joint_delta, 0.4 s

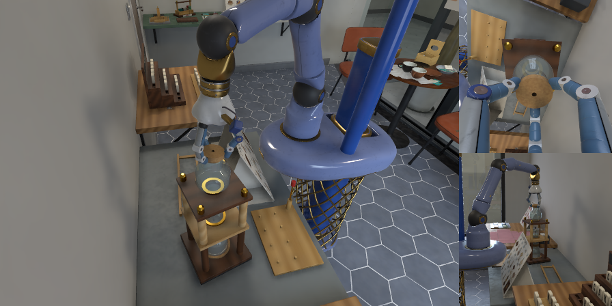R joints -35 22 4 77 -1 76 51, 460 314 422, 8 6 -100, 98 -20 6, 47, tips 0 -34 146, 27 15 146, -26 14 146. Torso joints 586. Base. Camera 522 784 815, -17 -75 -64, -98 20 2

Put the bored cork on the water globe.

R498556500426502576503485t500514495i488489495m513489494
